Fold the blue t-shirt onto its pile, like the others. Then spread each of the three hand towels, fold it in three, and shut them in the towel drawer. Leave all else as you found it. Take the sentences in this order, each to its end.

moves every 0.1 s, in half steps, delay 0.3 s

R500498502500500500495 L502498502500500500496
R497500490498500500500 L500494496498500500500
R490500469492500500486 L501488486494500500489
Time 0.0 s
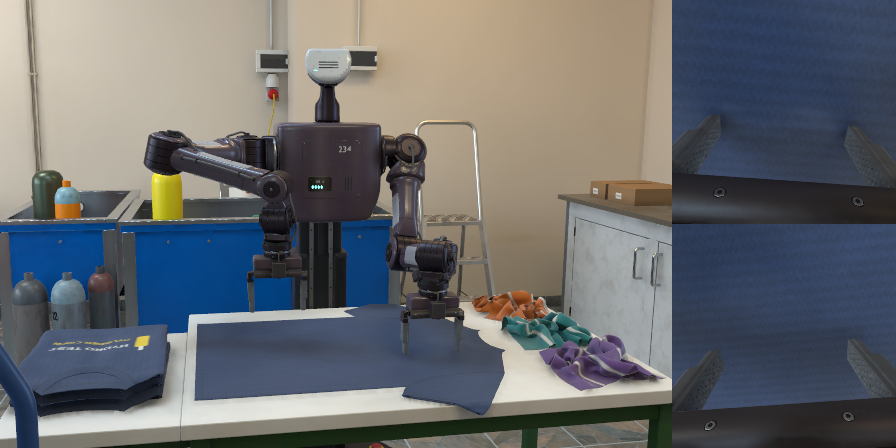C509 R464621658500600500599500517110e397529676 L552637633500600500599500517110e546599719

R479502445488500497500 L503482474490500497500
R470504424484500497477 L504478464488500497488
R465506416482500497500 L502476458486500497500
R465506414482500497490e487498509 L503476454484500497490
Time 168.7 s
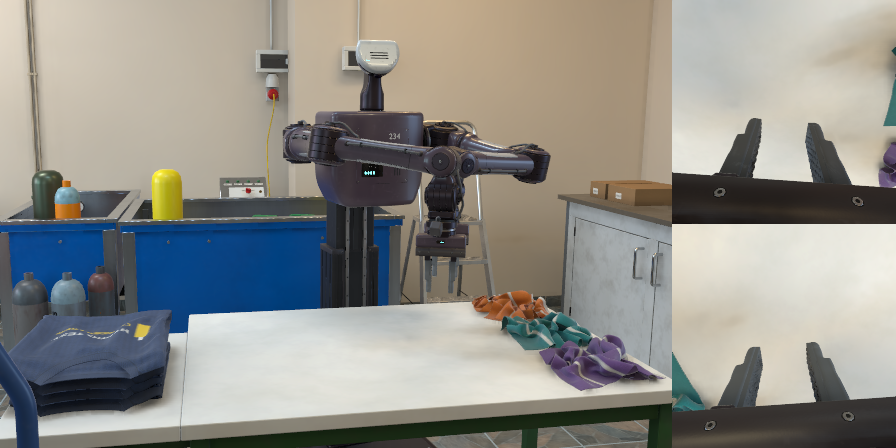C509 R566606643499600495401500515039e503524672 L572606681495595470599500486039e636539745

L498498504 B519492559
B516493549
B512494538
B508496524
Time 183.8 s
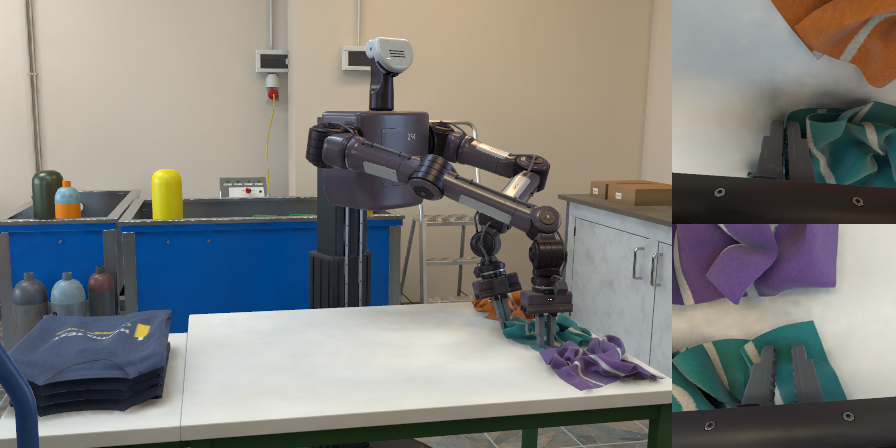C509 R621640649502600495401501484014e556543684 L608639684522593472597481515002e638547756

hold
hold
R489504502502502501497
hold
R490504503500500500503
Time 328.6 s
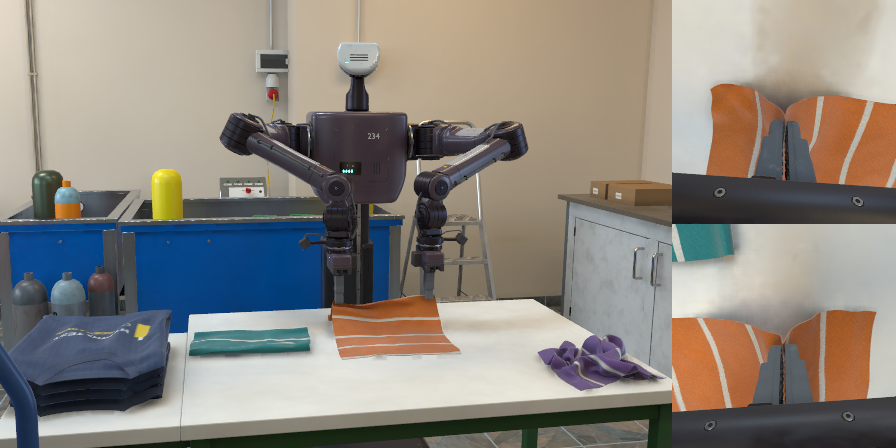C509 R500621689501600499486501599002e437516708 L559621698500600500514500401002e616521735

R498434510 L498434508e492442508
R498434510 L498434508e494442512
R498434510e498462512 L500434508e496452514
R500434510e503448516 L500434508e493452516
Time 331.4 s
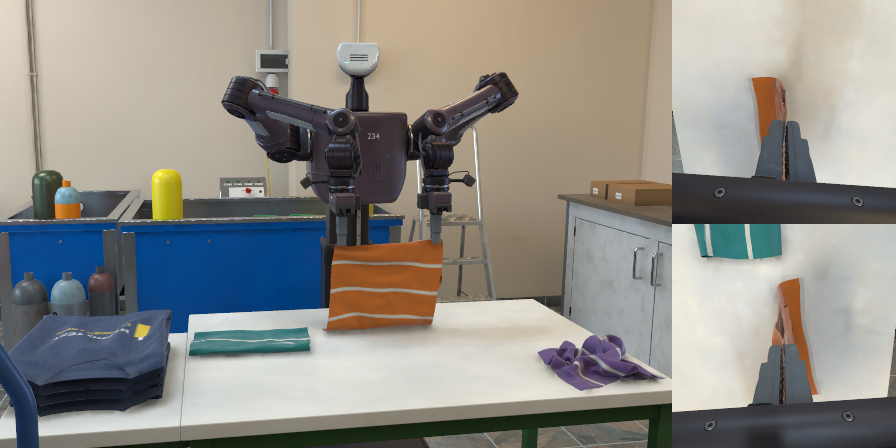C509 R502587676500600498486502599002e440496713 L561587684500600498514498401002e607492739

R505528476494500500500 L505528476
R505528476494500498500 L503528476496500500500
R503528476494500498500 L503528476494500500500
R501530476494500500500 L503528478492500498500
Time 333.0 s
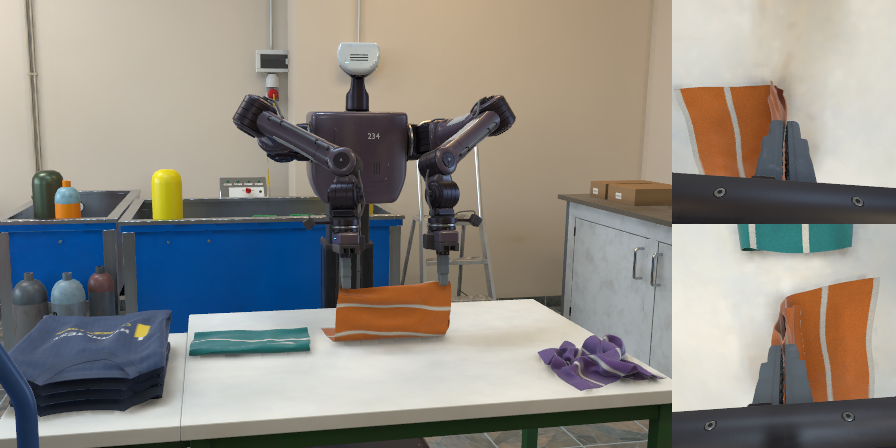C509 R505607659502599486486514598002e447507707 L563607668502599486514486402002e604506731

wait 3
R500492500 L500494502
R498484498 L498488502
R496476498 L496482504
R496472498 L494480508
R494484504496500500500 L493488516496500498500
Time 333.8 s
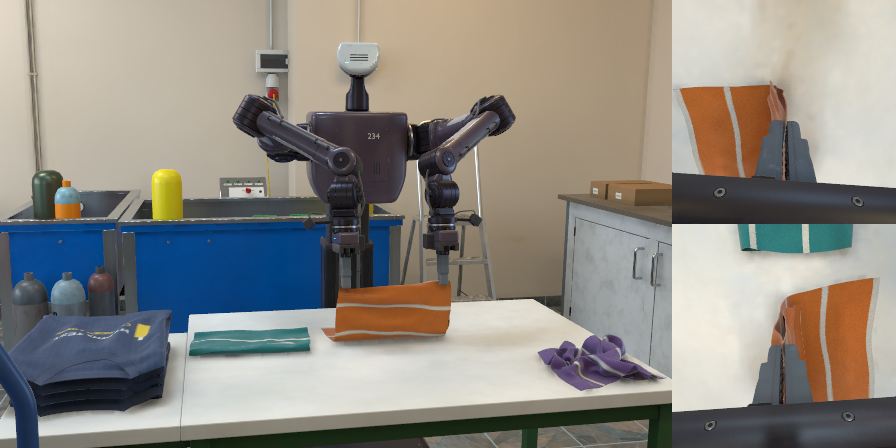C509 R505607659502599486486514598002e447506707 L563607667502599486514486402002e604505731

R492500512492500500500 L491500522492500498500
R489512520492500498500e484500503 L489510524492500500500
R491516522492500498500 L491514524492500500500
R493516522492500498500 L493516524492500500500
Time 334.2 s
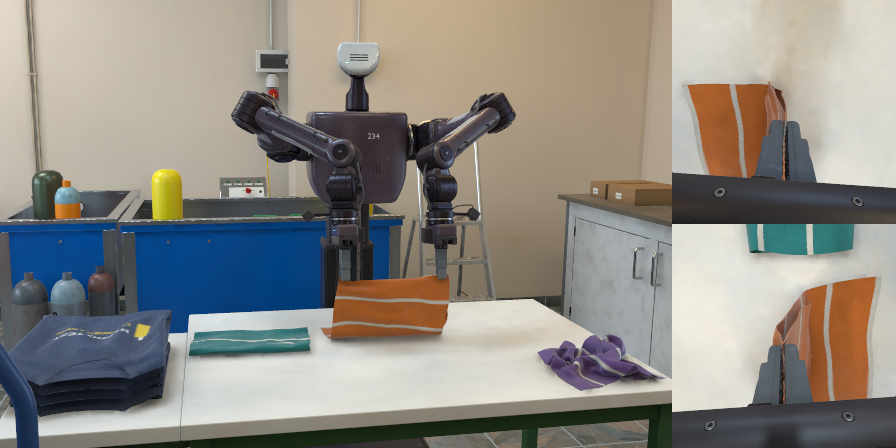C509 R504603659502599484486516598002e444505708 L562604669503599484514484402002e606504732

R493516522492502500500 L493516524492500500500
R491516524490500500500 L493516524492500498500
R491516524490500498500 L493516526490500498500
R491516524492500498500 L491516526490500500500
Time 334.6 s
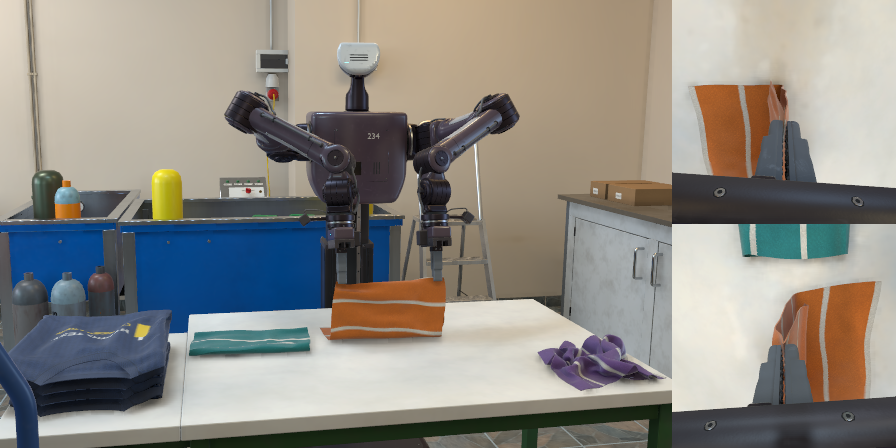C509 R502606663503598478486522597002e440505709 L560607674503598478513478403002e608505733

R491516524492500500500 L491514524492500500500
R495512518494500500500 L495512518494500498500
R498506512496500500500e490512500 L498508512
L498502506498500500500
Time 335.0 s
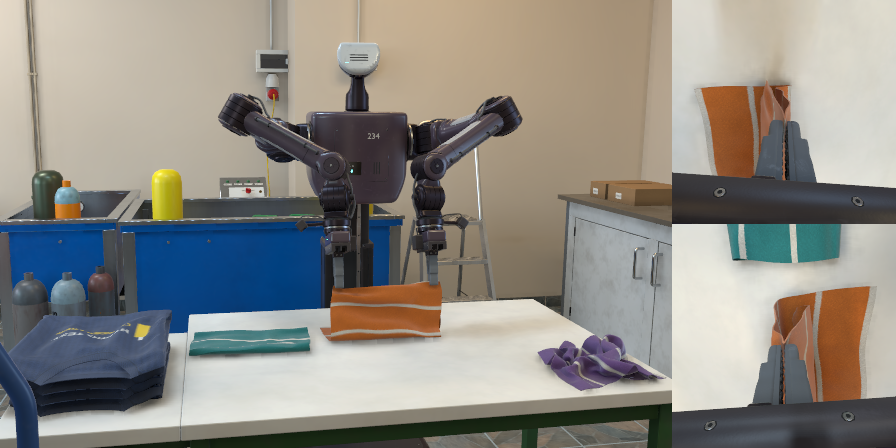C509 R500610668504596472487528595002e436507710 L558611679504596472513471405002e610507734

hold
hold
hold
hold
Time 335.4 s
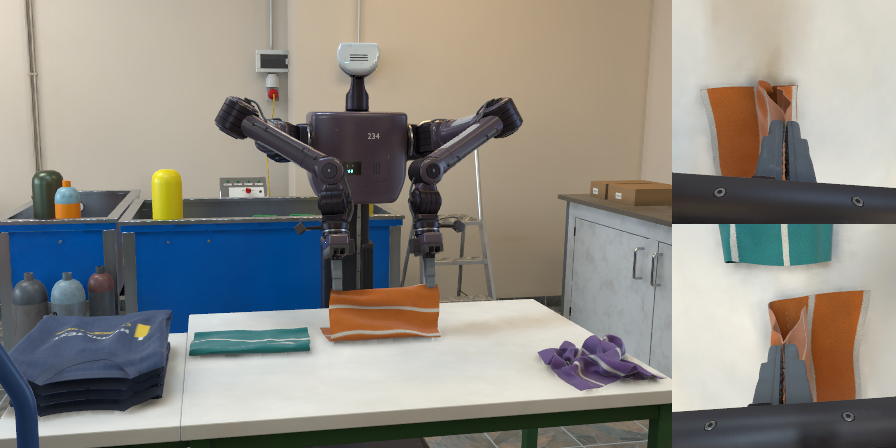C509 R500612670504595470486531594002e435508710 L558613681504595469513469406002e610507734

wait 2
R498506508496500500500 L500506508496500500500
R496512514494500498500 L498512514494500500500
R493518520492500498500 L495518520492500498500
R493522524488500498500 L493522522488500498500e490508492
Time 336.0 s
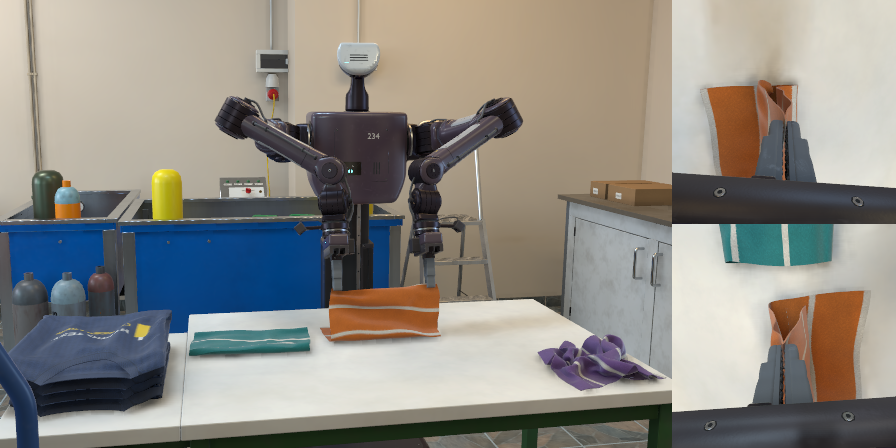C509 R499612670504595469486532594002e435508710 L558613681504595468513468406002e610508734

R493526524488500498500e488528498 L491526524488500498500e492514492
R493526524488500498500e484540497 L491526526488500498500e502530494
R493528524488500500500e488536498 L493526524488500500500e508540496
R493526524488500500500 L495524524488500500500e506538496
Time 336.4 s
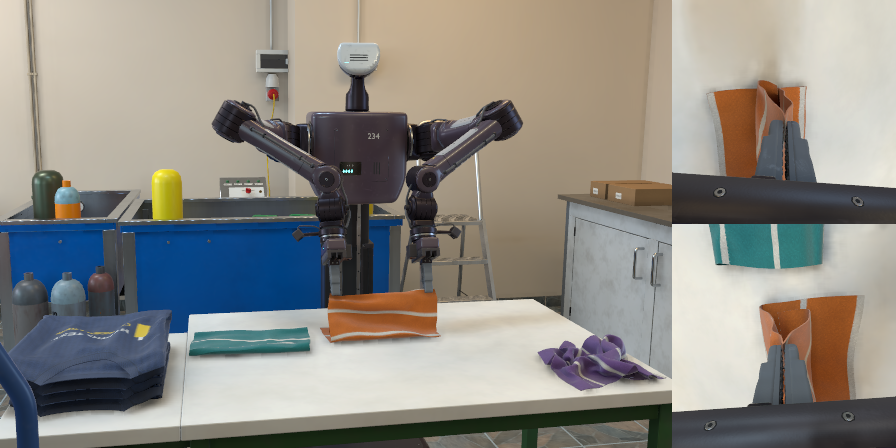C509 R498617674506592462487539591002e432512710 L557618686506592462513461409002e610510733

R493526524488500498500e490532500 L495524524488500498500e494526492
R493526524488500498500e484542503 L495526524488500498500e490528488
R493528522488500498500e488540502 L493526524488500498500e496536492
R495528522488500498500e488540502 L493526524488500500500e506544498
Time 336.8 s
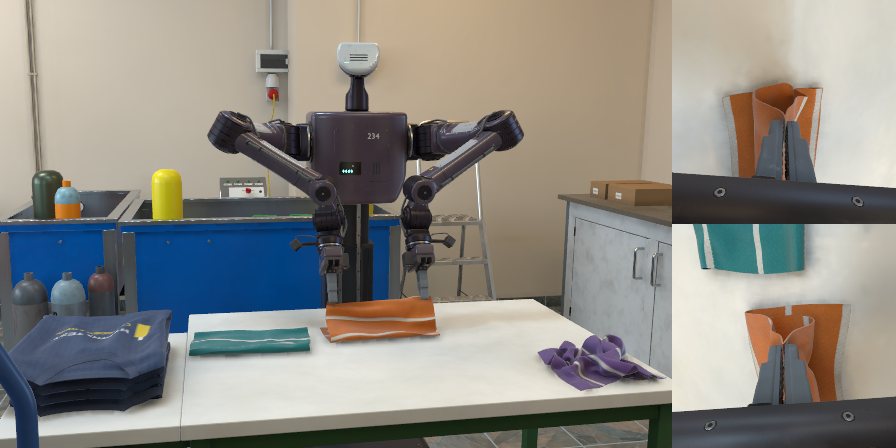C509 R497623679507588454487547588002e429519710 L555624691507588454512453412002e610517731

R495526522486500498500e486542506 L493526522488500500500e502540498
R495526522486500500500e488538506 L495526524488500498500e490538494
R493528524490500500500e490536508 L493526526488500498500e496542496
R493526522492500498500e486534512 L493524524490500500500e504542506
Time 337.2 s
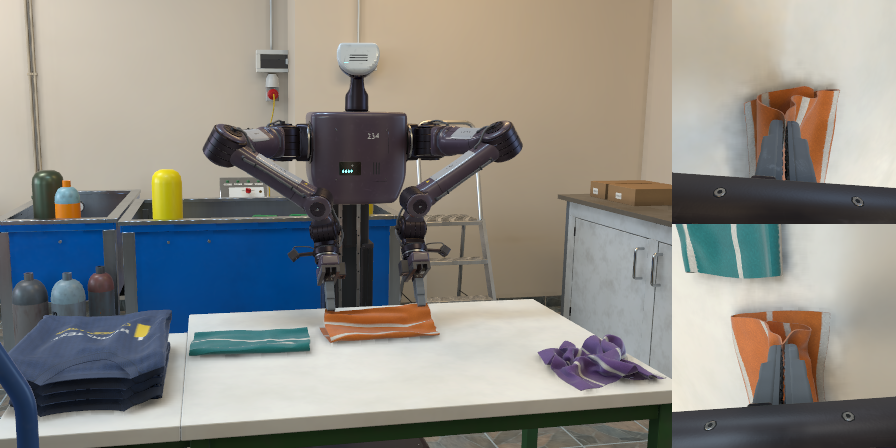C509 R496630684508584446488555583002e426528711 L554630695507584446512446417002e610525731

R495520518 L495518518e506530504
R498512512496500500500 L498510512498500500500
L500504508
hold
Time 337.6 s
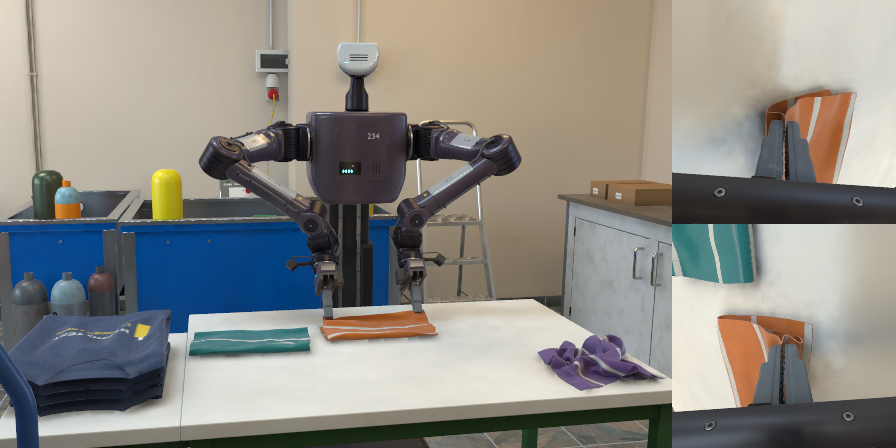C509 R494635688509580441489560579002e424535713 L552635700508580441512440421002e610534731

hold
hold
R498500508 L500500502498500498500
R498500514496500500500 L500500504496500498500
R497500520494500500500 L500498506494500500500
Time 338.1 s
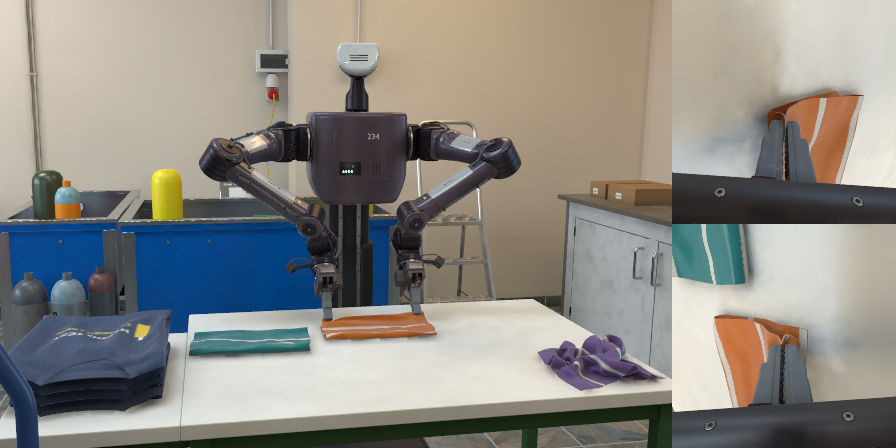C509 R494636688508580440489560579002e424535713 L552636700508580441511440421002e610534731

R495500522494500500500 L500498508492500500500
R495500520494500500500 L500500508
R498498512 L500500506496500500500
R500498506
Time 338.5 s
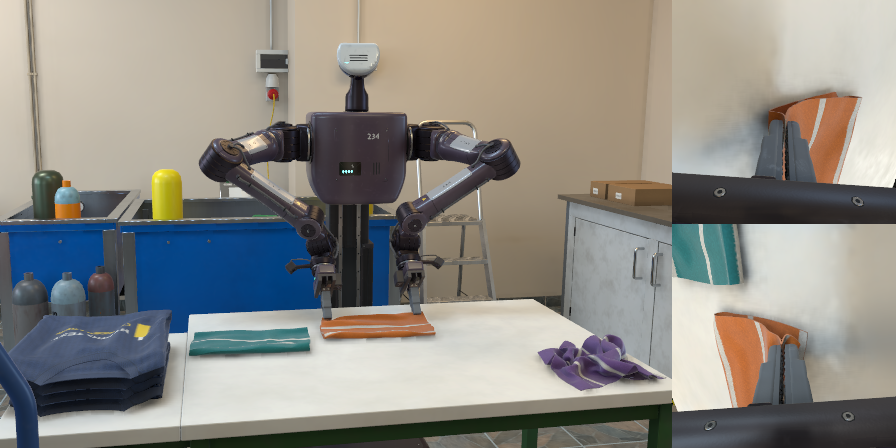C509 R493636692509578438489563577002e424535713 L552636701509578437511437423002e609536731

hold
R500500502
hold
R500500502500500500510 L500498502500500500510
R500498502500500500505 L500498502500500500504
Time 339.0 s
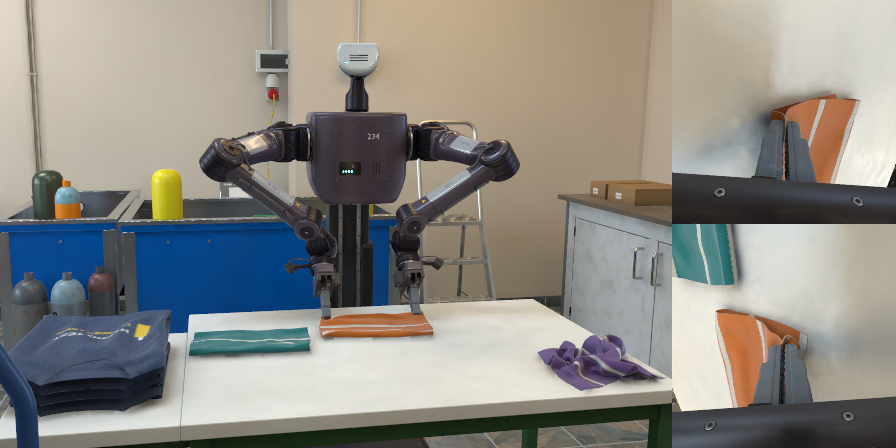C509 R493636693509577436489564576002e424535713 L552636702509577436511436424002e609536731

R500498502500500500508 L500498502500500500508
R500498504
R500496504498500500505 L500496504500500500512
R500494506 L500494506
R500492508502500500505 L498492508500498500510
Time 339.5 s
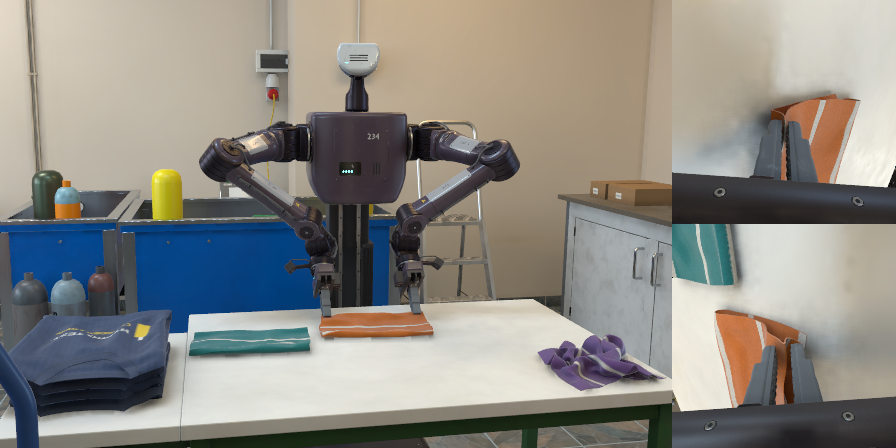C509 R493636693509577437489564576012e424535713 L552636702509577436511436424012e609536731

R499488518508500500500 L497488520506500500500
R497480530514500500505 L495480530514500500524
R497472534518500503500 L495470532518500503500
R495464530522500505503 L497464530522500503510
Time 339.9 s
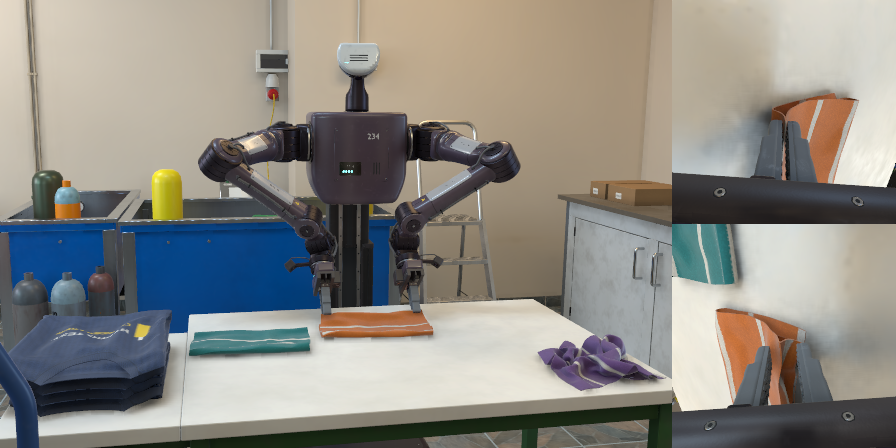C509 R493635695509578438489562577022e422536714 L552635704509578438511438423005e610537731

R497462520526500505500 L501460520526500503500e514466506
R498460510530502505504 L504460512530500505504
R498458506530502505500 L502460508532500505500
R500458508530500505500e510460492 L502458508530500505500e514454506
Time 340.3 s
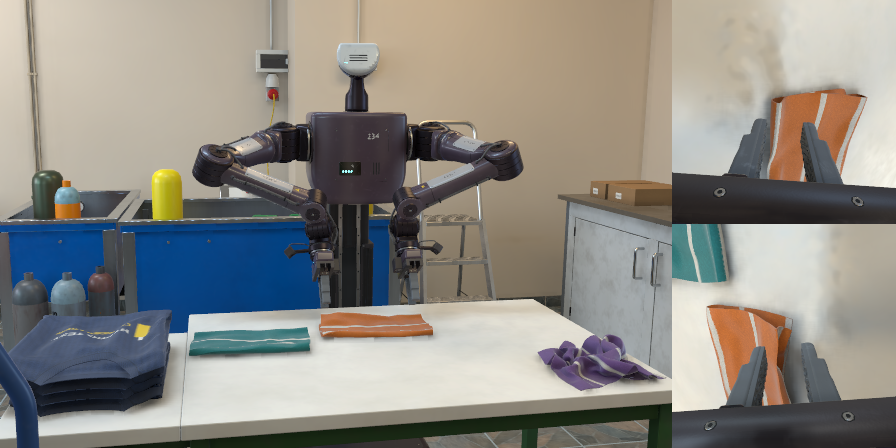C509 R492628701508587452487549586030e418538717 L551627709507587452512451413030e614534733

R500466508524500505500e510458488 L502466508522500503500
R500476504514500502500e508470494 L500478506514500502500
R500488504508500502500e506486496 L500490504
Re504494496 L500496502502500500500
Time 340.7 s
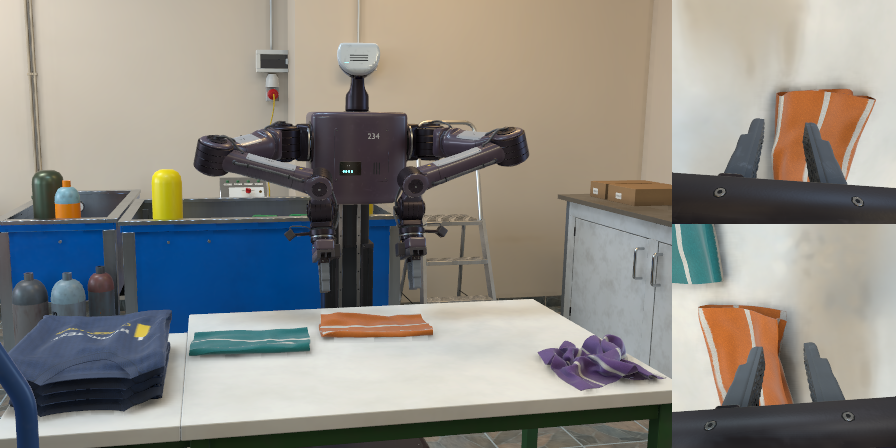C509 R492619703504596471487529595034e419530715 L552619711504596471513471405034e617525735

hold
hold
R495494484500494502500e498482500 L482494491500492504500e480488485
R489488464500486506503e498468502 L463488479500484506503e463476475
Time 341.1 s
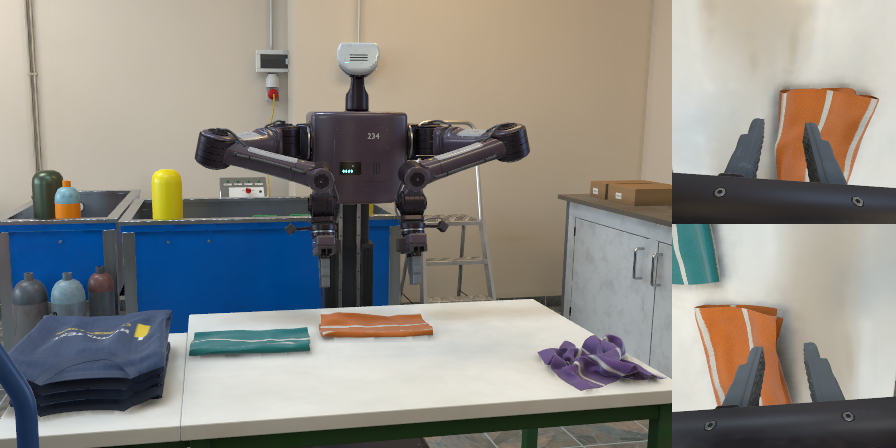C509 R492618703503597475486526596034e420528715 L552618711503597474513474404034e617524736

R482482441502478508500e494472504 L443482464500478510500e455484471
R476478429502472510500e492478506 L431478458500474514500e451498470
R474476425502470512500 L425476456500472514500e447500470
R476476427502470512500 L427476456500472514500
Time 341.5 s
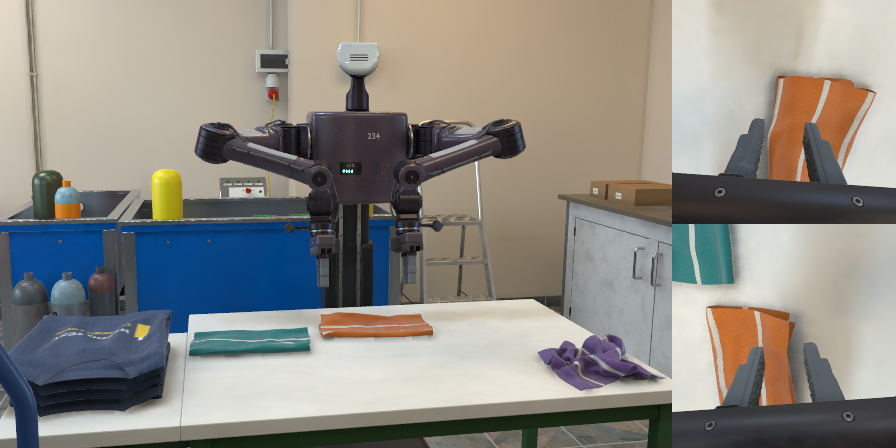C509 R490616695502597476476524594034e419523715 L545616706502597475524475406034e611521731

R478474425502470512500 L427474456499470516500
R476474425502470512500 L427476456499470516500
R476476425502470512500 L427476456499472516500
R476476425502470512500 L427476456499472516500
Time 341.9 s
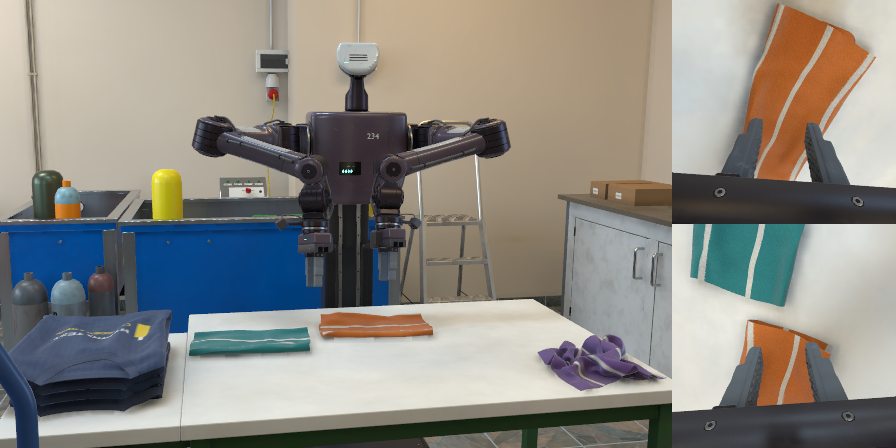C509 R484611678499597478453519586037e419519716 L528611696497597475547479414037e599522725

R478474425502470512500e531480485 L427476456499470516500e442500486
R478474425502470512503e537480483 L427476456499472516503
R478474425500470512500e539482483 L427472454499472516500
R476474425500470512500 L429474456500470514500
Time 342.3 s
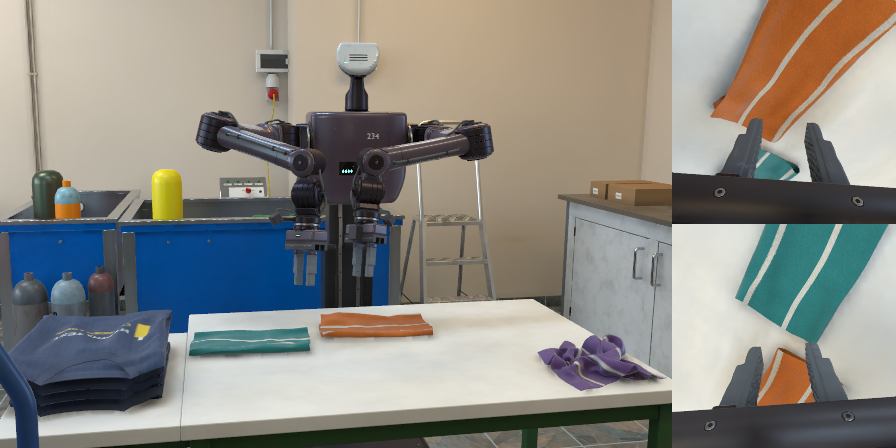C509 R478606661495598479433512573037e423516714 L511606686491596474567486427037e587522722

R476474425502470512500 L429476456500472514500
R478476429502472512500 L431476458500474514500
R486482448500480510500 L449480468500478512500
R491486468500486506500 L469488481498486508500
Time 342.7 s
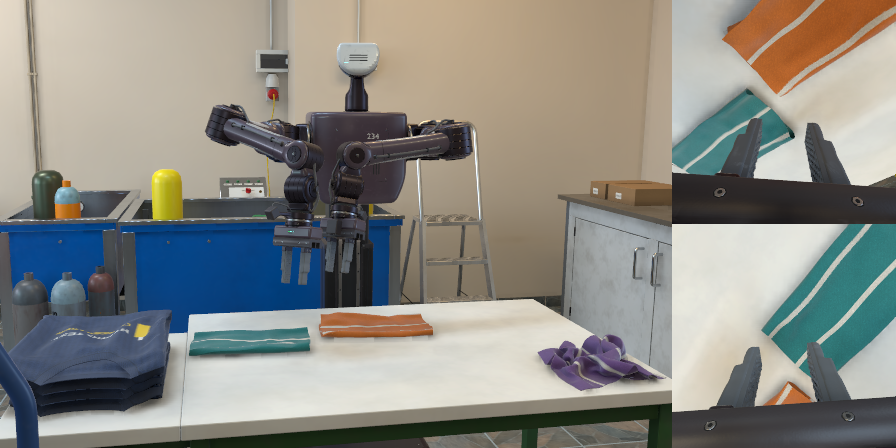C509 R473601644491597479417505556040e431512711 L495601675487595472583495444040e572523720

R496492488 L488492494
hold
hold
hold
